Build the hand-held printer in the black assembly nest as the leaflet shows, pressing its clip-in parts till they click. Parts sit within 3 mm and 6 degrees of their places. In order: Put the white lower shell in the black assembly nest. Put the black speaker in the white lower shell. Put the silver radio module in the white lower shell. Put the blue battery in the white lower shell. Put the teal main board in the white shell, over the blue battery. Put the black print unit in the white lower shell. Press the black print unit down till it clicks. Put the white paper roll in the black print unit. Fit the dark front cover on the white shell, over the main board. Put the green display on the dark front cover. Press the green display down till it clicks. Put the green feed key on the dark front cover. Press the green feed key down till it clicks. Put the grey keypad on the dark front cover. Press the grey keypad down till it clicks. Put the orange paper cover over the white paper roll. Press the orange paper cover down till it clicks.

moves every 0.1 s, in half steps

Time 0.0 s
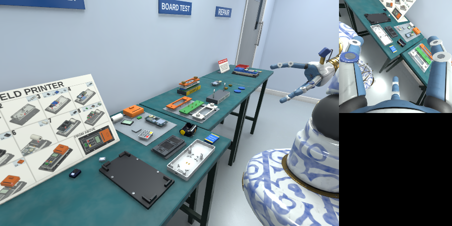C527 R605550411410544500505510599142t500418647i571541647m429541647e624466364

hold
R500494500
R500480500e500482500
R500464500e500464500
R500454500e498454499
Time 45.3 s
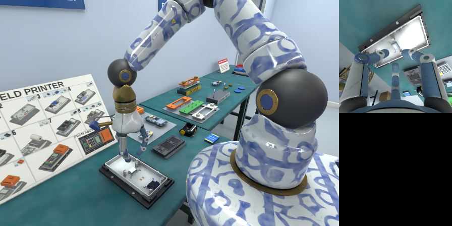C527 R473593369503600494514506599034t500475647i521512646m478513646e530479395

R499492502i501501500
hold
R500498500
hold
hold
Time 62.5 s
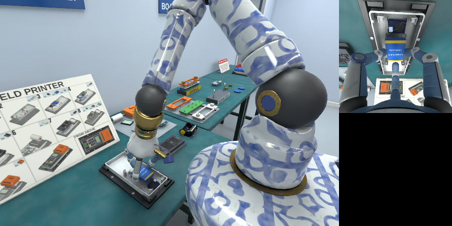C527 R480604362482598511411488457037t500470646i526515646m482510644e525478392

hold
R500500500
Ri494493497
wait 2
R498500501502504499500
R498502501505510497500
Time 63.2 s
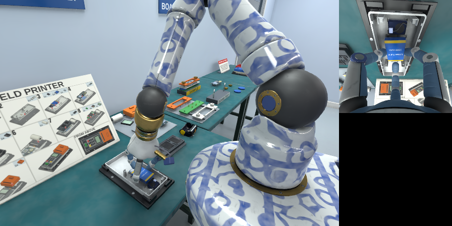C527 R480605362482598511410488458037t500470646i526514646m482510644e525479392

R496504501505510497500
R498506501504508499500
R500508500
R500508500502502499500
R500506500
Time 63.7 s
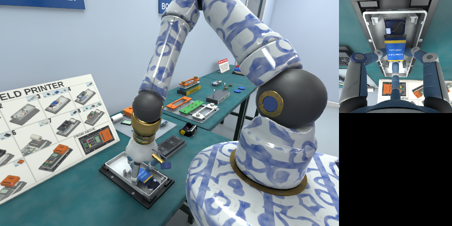C527 R479607363484597516408491463037t500470646i526514646m482510644e521481391

hold
R500500500
R500500500
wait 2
Ri493493498
hold
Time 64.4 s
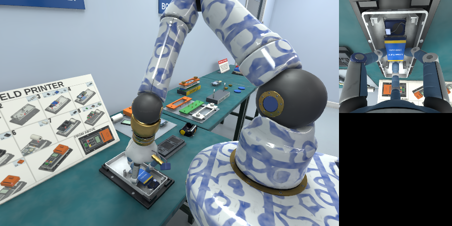C527 R479608363484597516408491463037t500470646i526515646m482510644e520481392

hold
Rt500503499i497496499
Rt500499500i500500499
Ri501500500m499501500
Rt500499500i502501500m498501500
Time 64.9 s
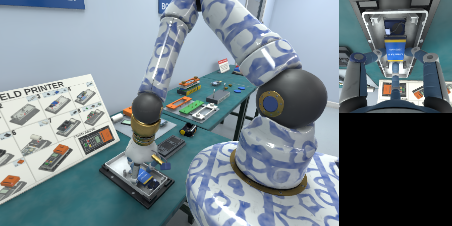C527 R479607363484597516408491463040t500469646i527515646m482511644e520481392

Rt500498500i502501500m497502500
Rm498501500
Ri502501500
Rt500501500i502501500
Ri503501500
hold
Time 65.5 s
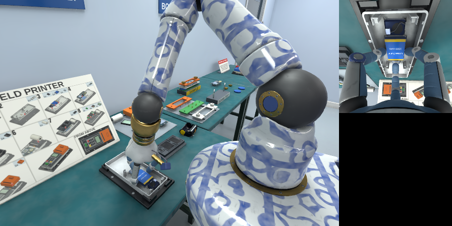C527 R479607363484597516408491463042t500468646i528516646m480512644e520481392

hold
R500490500
R499480502500502500500t500498500i504502500m498501500
R501472513498508501500t500492500i507505500m488507502e528476495
R502468532495518503500t500488500i509506500m483509502e543472501
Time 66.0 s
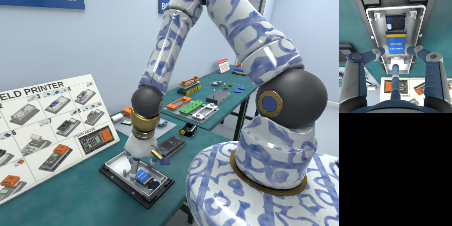C527 R479603365484597516406490467055t500463646i534519646m473516645e523478390

R503476565491538504500m486508502e555480511
R502488594486556505500m491505501e560494522
R502494616484570504500e562504531
R503494627484576504500e559512535
R504494630484580504500e553520535
